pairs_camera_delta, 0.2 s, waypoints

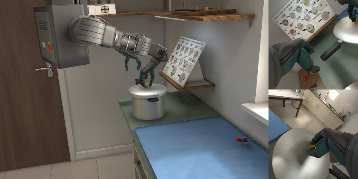R 84 -31 1675, 5 95 30, -93 16 -33, 23, tips 15 30 124, 24 68 126, 6 68 125, -10 40 65. L -11 -150 1912, 6 95 31, -100 7 -2, 60, tips 15 -9 124, 21 -84 125, 4 -84 125, -12 -85 122. Base. Camera 687, -6 -95 -31

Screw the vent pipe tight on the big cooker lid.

R: position x=+1 y=+1 z=+1 rotation rx=+0.3 ry=+5.0 rz=+1.6 grip=-18 thumb thumb_x=+1 thumb_y=+11 thumb_z=-3 index index_x=-1 index_y=-8 index_z=-2 middle middle_x=+0 middle_y=-7 middle_z=-2 ring ring_x=+0 ring_y=+0 ring_z=-2 | L: position x=+0 y=+0 z=+0 grip=-1 thumb thumb_x=+0 thumb_y=+0 thumb_z=+0 index index_x=+0 index_y=-1 index_z=+0 middle middle_x=+0 middle_y=+0 middle_z=+0 ring ring_x=+0 ring_y=+0 ring_z=-1 | base forward=+0 left=+0 turn_left=+0.0
